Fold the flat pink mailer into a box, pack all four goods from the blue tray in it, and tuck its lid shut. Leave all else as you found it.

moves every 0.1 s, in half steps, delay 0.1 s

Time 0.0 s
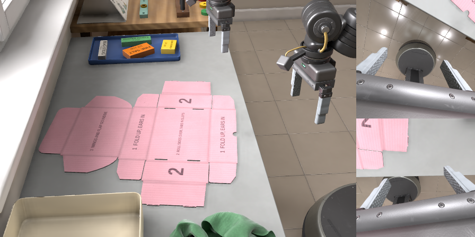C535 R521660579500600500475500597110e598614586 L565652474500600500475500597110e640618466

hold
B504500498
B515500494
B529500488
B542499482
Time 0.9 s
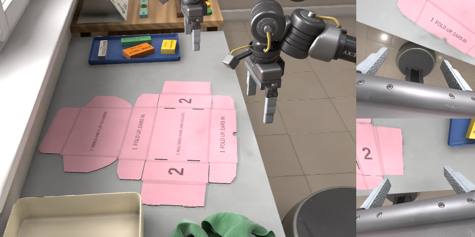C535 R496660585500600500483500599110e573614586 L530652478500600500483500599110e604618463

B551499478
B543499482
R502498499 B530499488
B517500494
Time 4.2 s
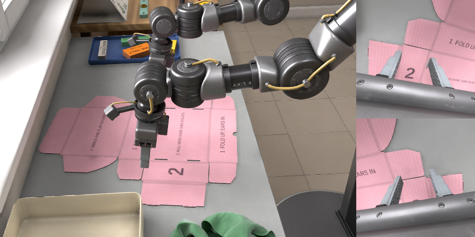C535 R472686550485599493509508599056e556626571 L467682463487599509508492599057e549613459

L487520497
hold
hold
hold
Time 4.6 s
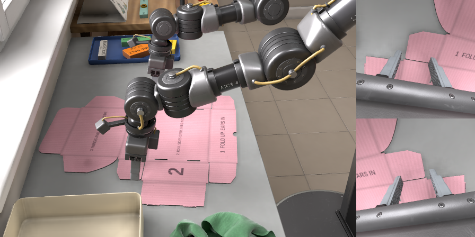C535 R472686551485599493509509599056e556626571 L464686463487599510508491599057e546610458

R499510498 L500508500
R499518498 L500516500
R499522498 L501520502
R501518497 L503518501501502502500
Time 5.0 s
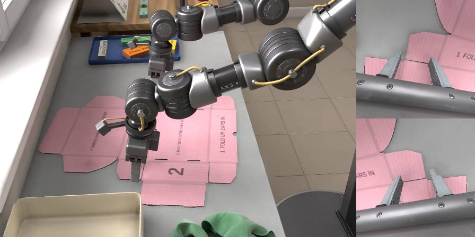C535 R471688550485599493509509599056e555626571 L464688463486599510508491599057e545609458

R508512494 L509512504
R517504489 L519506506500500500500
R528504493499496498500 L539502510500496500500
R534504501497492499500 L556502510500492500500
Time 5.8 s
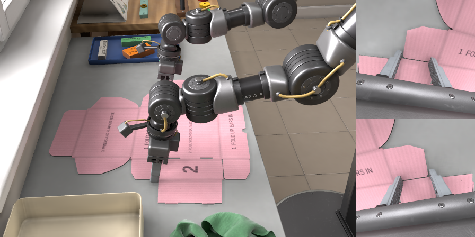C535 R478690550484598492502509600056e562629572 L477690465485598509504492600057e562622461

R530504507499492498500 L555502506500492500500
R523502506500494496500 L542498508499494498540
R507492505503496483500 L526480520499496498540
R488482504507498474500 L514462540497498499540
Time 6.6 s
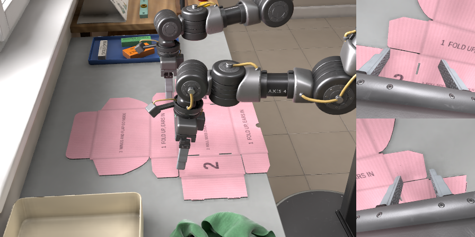C535 R482688552498600494496506600056e559628572 L491684480485599502496497600100e576630464

L521512590
L514520585497500499500
L507524555
L503520523
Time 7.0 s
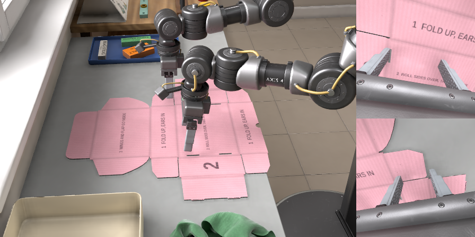C535 R482687552498600494496506600056e559628572 L495687495485599499496500600100e575629468

L502520504
L502520499e501502497
L501520497e499502494
L501526497e499500494
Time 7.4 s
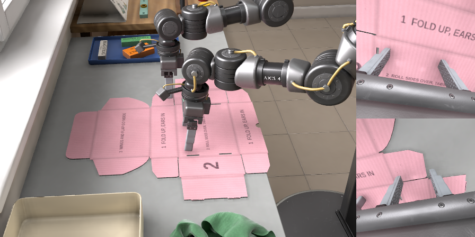C535 R483687552498600494496506600056e559628572 L495690498485599499496500600100e574628469

L501528497
hold
hold
hold
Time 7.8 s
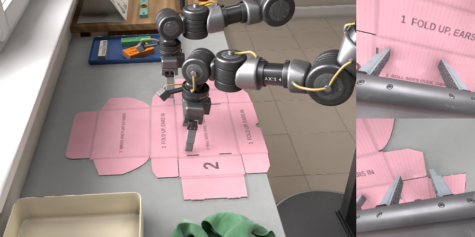C535 R483687552498600494496506600056e559628572 L495690498485599499496500600100e574628469

hold
R494502501
R493504499
R493504499
hold
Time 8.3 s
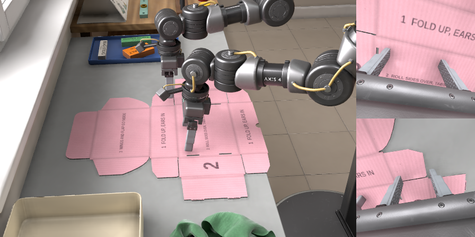C535 R483687552498600494496506600056e559628572 L495690498485599499496500600100e574628469

hold
hold
R496510500
R495518498
R494522496
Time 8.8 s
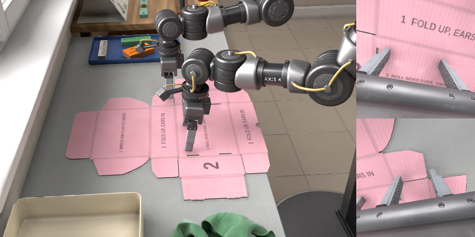C535 R482689552498600494496506600056e558628572 L495690498485599499496500600100e574628469

R496520496
R495514491
R496508488
R497508486
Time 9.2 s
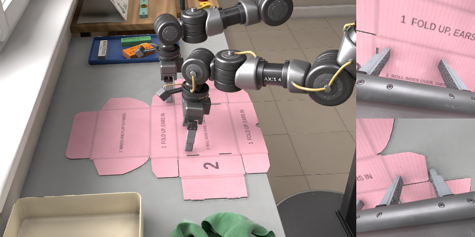C535 R482691551498600495496505600056e558627572 L495690498485599499496500600100e574628469

R496506488
R497498490
R497488490
R497474486
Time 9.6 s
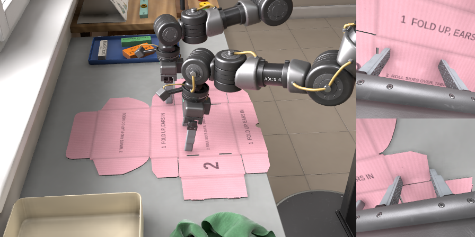C535 R482690550498600495496505600057e558627571 L495690498485599499496500600100e574628469

R497466481499500498500
R498462474
R498464470500498500500
R499474476
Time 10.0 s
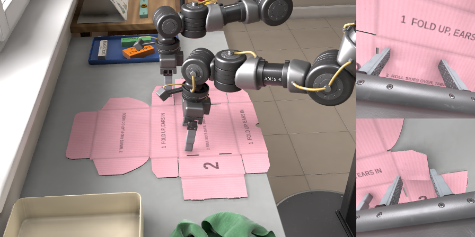C535 R482683548498600496497504600057e557627571 L495690498485599499496500600100e574628469

R498492487
R496520511
R495542530495500498500
R497558529
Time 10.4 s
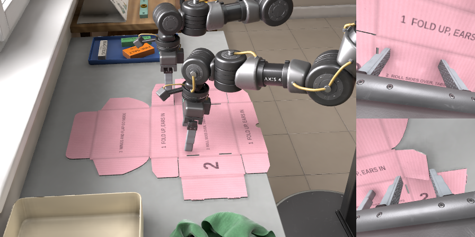C535 R482683549498600496496504600056e558627571 L495690498485599499496500600100e574628469

R496558515
R498538496
R497512486498500501500
R495488482
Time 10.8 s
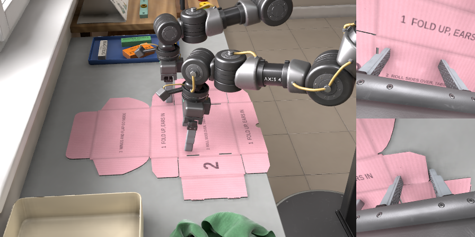C535 R482690550498600495496505600056e558627571 L495690498485599499496500600100e574628469

R496470484500500500500
R498460479502500499500
R497460472
R498460461
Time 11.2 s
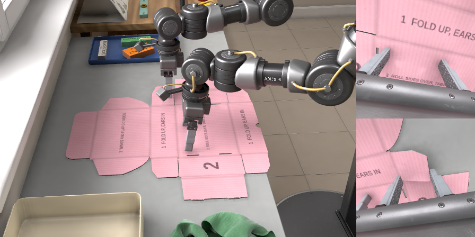C535 R482683548498600496496504600057e558627571 L495690498485599499496500600100e574628469

R498462447500498500500
R499470431496498502500
R499482427495500503488
R498502434496500504500
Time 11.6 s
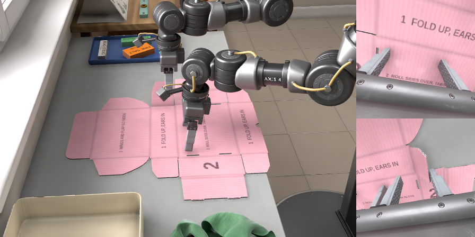C535 R483676536496600495496505600056e557626566 L495690498485599499496500600100e574628469

R499520445498500505480
R498536456500500504500
R498544465502500504500
R497548472502500504500
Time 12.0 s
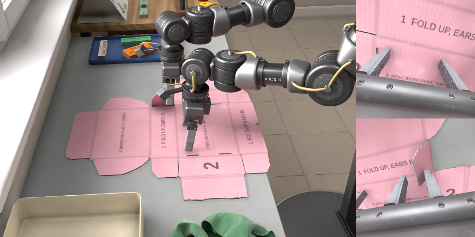C535 R483680527493600495496504600036e557625564 L495690498485599499496500600100e574628469

R497546477500500504500
R496542484
R495534491
R496498502499500498500
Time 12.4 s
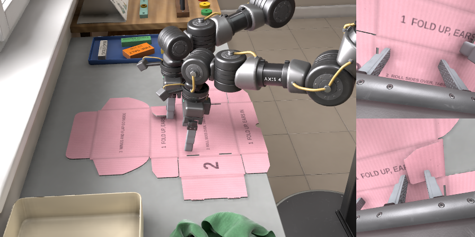C535 R483689523491600496496504600036e556624561 L495690498485599499496500600100e574628469

R496464509501500497500
R494442519500500496500
R494436523500500496500
R495440530504500496500
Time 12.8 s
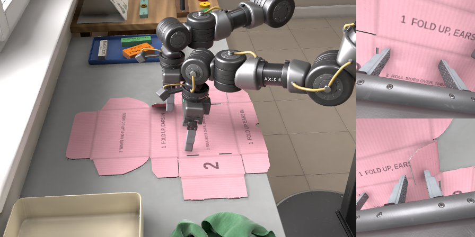C535 R483680526493600496496504600036e556624562 L495690498485599499496500600100e574628469

R499446534507496496504
R526468543504474504500
R557492552500452513500
R580508552500438518500
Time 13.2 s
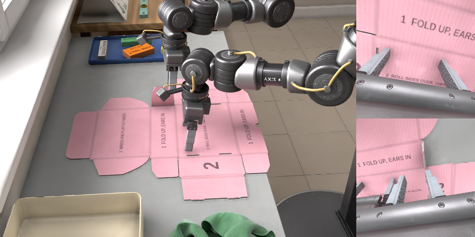C535 R489671534490599497480501598040e563629570 L495690498486599499496500600100e574628469

R582510543502432517540
R580516529507432510540
R581520515511432504540
R582524503514434502528
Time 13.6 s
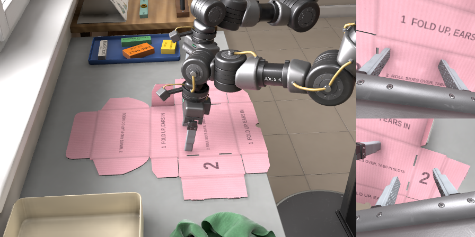C535 R504672541483598494442495582075e578635576 L495690498485599499496500600100e574628469

R583524492516436505500
R582526481516436505500e547506544
R578528472518436504500e529502544
R571528459520438508500e495498556
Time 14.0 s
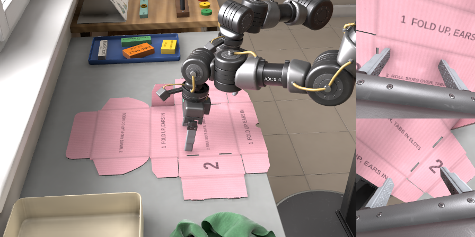C535 R521677539481598497413485547096e591637584 L495690498485599499496500600100e574628469

R563528448519442515500e453492571
R552526443514448524500e406482568
R542524441512454528500
R528522457508466521500
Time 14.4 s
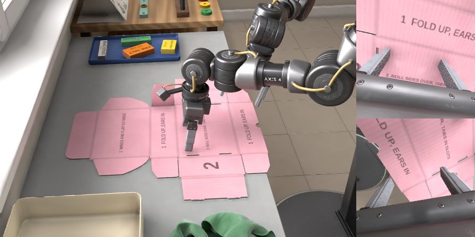C535 R535682527466594500406466504096e574633599 L495690498485599499496500600100e574628469

R510516479503482510500
hold
R496502500
hold
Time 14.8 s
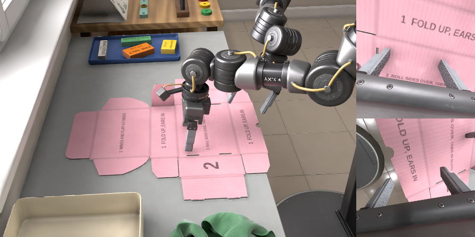C535 R537684524461592498408461496096e566630600 L495690498485599499496500600100e574628469

R495504498
R487514497500502500500
R481526498 L500526496
R477532498
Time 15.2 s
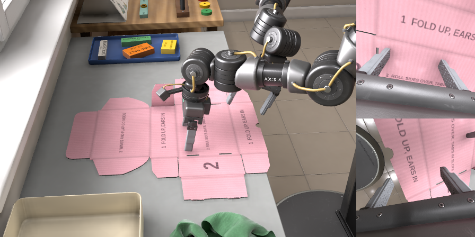C535 R536686524461592498408461497096e564630600 L495690498485599499496500600100e574628469

R477532498
R479518499 L503526496500502500500
R483498497 L505526497500504500500
R487478497501500497500 L505526497499506498500
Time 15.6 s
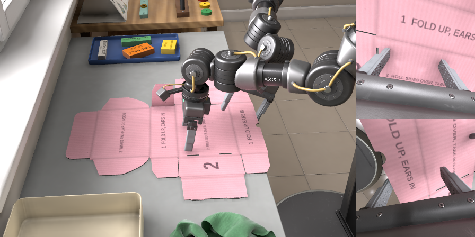C535 R533689524461592498408461496097e560628599 L495690498485599499496500600100e574628468

R483464497500500496500
R476456497496500493500
R469452496492498493500
R461452493486496489500 L507528496499504498500
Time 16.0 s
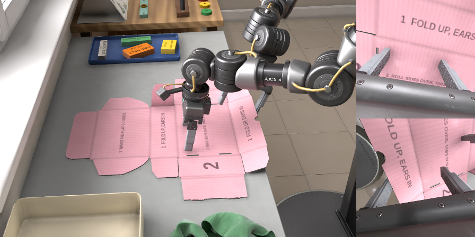C535 R531683524465594497406465496097e570632597 L495690499485599500497500600100e574628468

R453456495480496488500
R447462498478496488500
R445470501479496490500
R443482502483496497500
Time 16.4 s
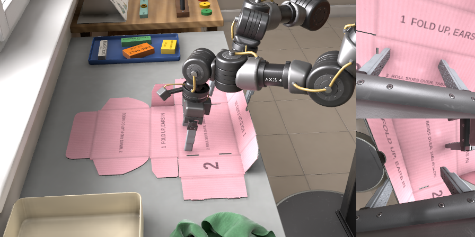C535 R522674523475595483403474496097e591637577 L495690499484599500497500600100e574629468

R443492502488496506500
R440502501492498511500e447498538
R440510501497500513500e429498567
R445518501e428496570
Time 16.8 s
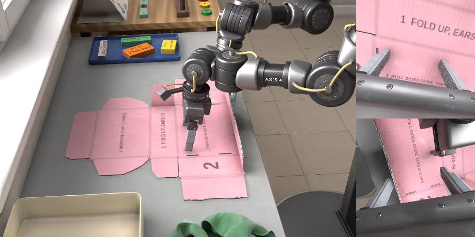C535 R512673522471593476405469496097e584636578 L495690499484599500497500600100e574628468

R454522503501500506500e439492562
R465524502500500504500e453490549
R471524501e464492539
R477522503e473494527
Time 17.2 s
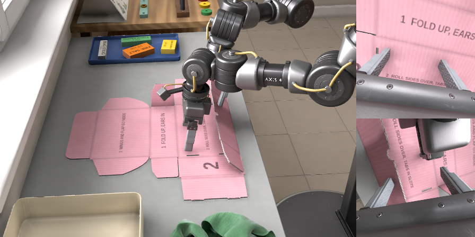C535 R505677522469592476406467496097e576634585 L495690499484599499497500600100e574628468

R479522502e476494528
R477524503e474494533
R477526503e474494538
R477528503e476494541
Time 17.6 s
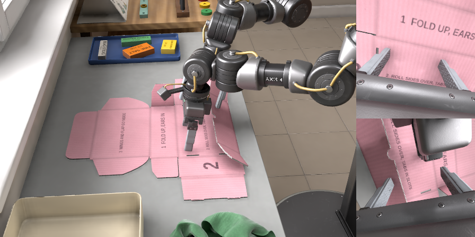C535 R504678522471593476405469496097e574634584 L495690499483599499497500600100e574628468

R477530503
R477530503
R481528503
R490510503
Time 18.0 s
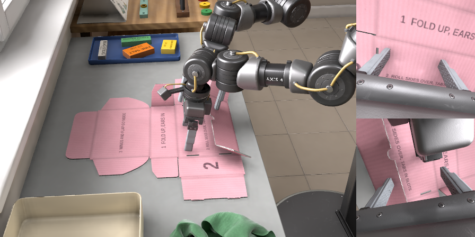C535 R503680522472593476405470496096e573634583 L495690499483599500497500600100e574628468

R505488502
R521474503501500506500 L503528496500502496500
R538470503502500499500 L500526496500498496500
R547484503501500493500
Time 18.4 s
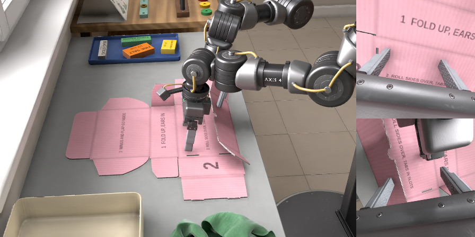C535 R507677523471593476405469496096e576635583 L495690499485599500497500600100e574629468

R550500506501500488500
R549518527504502487500
R548528545510502488500 L500526496500498500500
R546534560512502489500
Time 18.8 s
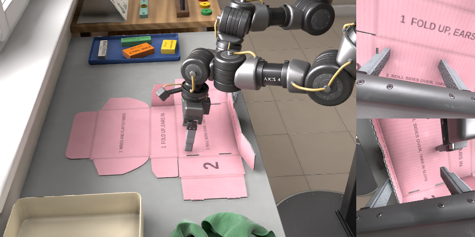C535 R518678527479596479403478496096e591636572 L495690499486599500497500600100e574628469

R544534561512502492460
R542534562512504492460
R541534562512502492460
R539532563509502491460
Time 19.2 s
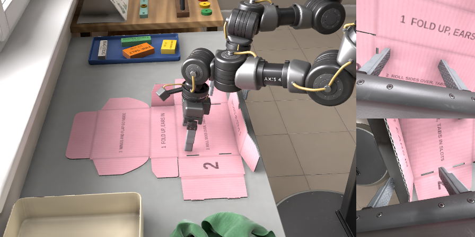C535 R528684540484598487401483496076e600637576 L495690499485599500497500600100e574628469

R535530561508502494468
R523520540
R506510517504500498500
hold
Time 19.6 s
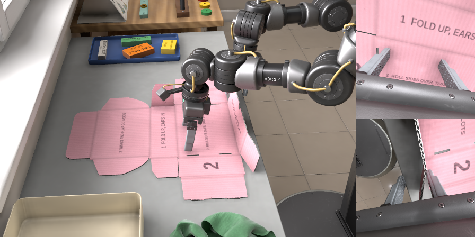C535 R533688548486599491401486496044e605637580 L495690499485599500497500600100e574628469

hold
hold
hold
hold
R486488473496500502540
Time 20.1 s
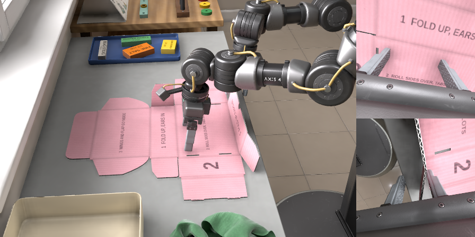C535 R533688548486599491401486496044e605637580 L495690499485599500497500600100e574628469

R475474446493498504540
R466466432489498505540
R462466434490498507540
R460464439489498510536 L503526496499500498500
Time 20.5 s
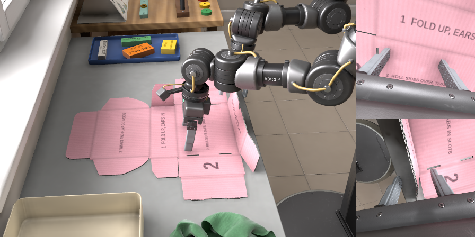C535 R528681536483597485402482496074e601636574 L495690499485599500497500600100e574628469

R455464442489496510500 L505526497499504498500
R453464443488496511500
R452466446489498510500 L507526496
R449480465492500511500
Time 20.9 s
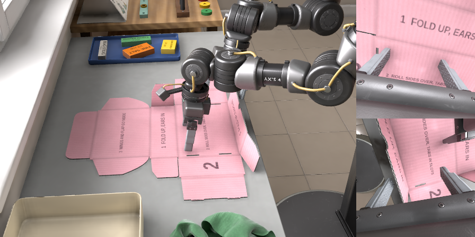C535 R519674525476594478403474496096e593636571 L495690499485599500497500600100e574628469

R443496484496500511500
R442510496498500510500 L507526496499504498500
R445520498500500509500
R453526501499500507500
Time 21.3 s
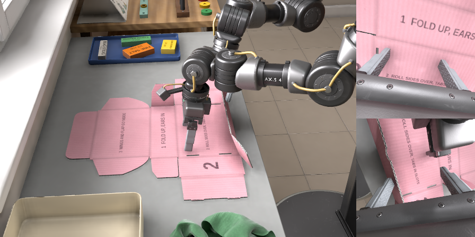C535 R510674523470592476405469496096e583636579 L495690499485599500497500600100e574628468

R461528502
R471526501
R478522500
R480522501
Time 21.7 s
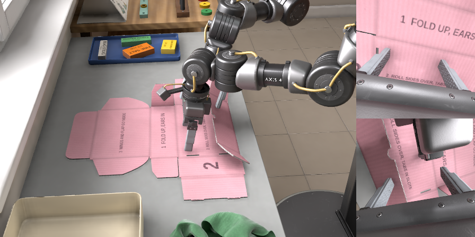C535 R504679522469592476406467496097e573634587 L495690499484599500497500600100e574628468

R479526502
R479528502
R479530502
R479528504
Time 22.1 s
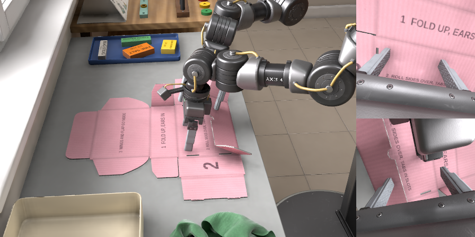C535 R503681522471593476405469496096e571633586 L495690499483599500497500600100e574628468

R483522502
hold
hold
hold
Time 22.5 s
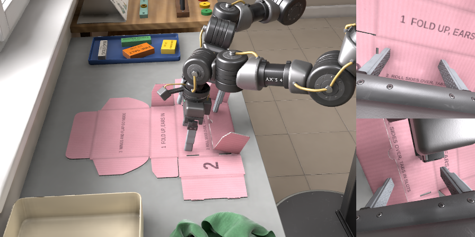C535 R503682522471593476405469496096e571633587 L495690499484599500497500600100e574628468

hold
hold
R498494501
R512474501
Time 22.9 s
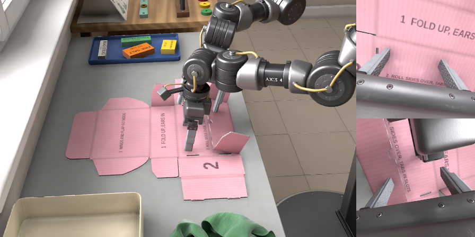C535 R503682522471592476405469496096e570633587 L495690499484599500497500600100e574628468

R527466500501498502500 L503528496500500496500
R539468502500500496500 L502526495499498498500
R548484502502500490500 L500526496499498498500
R551500508503500487500
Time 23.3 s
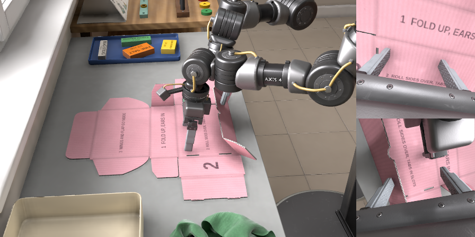C535 R511675523473593476404471496096e581635578 L495690499485599500497500600100e574628468

R549518527504502487500
R549530547507502487500
R547534557511502490500
R546534560512502489460
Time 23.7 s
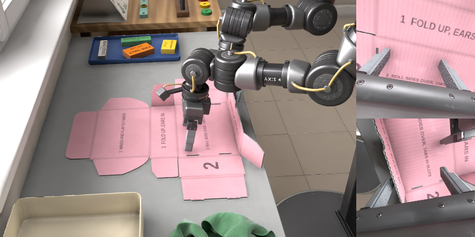C535 R521679530480596480402479496096e593636572 L495690499485599500497500600100e574628469

R542534562513502491460
R541534562512502492460
R539532563510502493460
R533530562508502494469
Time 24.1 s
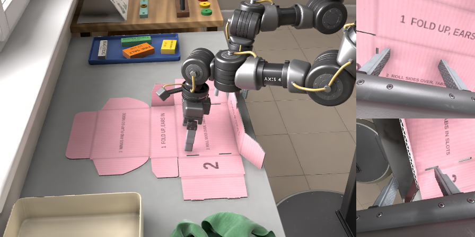C535 R529685541484598487401484496067e599637575 L495690499485599500497500600100e574628469

R520520539
R506510517
hold
hold
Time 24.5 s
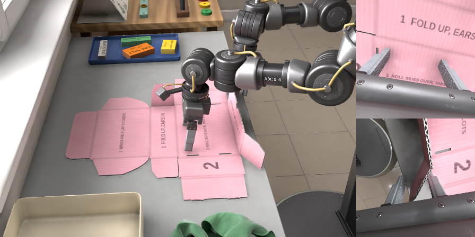C535 R533688548486599490401486496044e604637580 L495690499485599500497500600100e574628469

hold
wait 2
Re494500488
hold
hold
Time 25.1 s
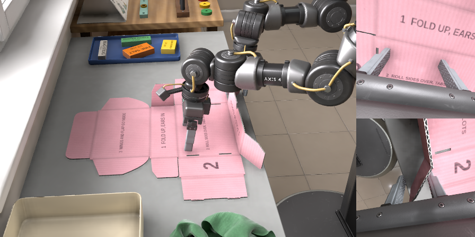C535 R533688548486599490401486496044e603637578 L495690499485599500497500600100e574628469

R470504520501500497500
R440504537
R424502536
R426502522
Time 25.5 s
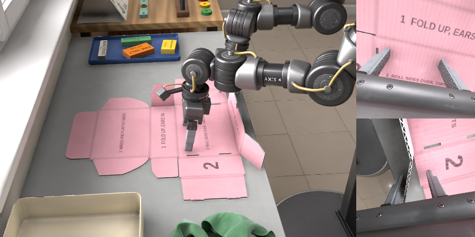C535 R524688553487599490401487496044e597637574 L495690499485599500497500600100e574628469

R428500505497500499500
R433500491494498501500
R437498473493498499500
R442500460493500499500
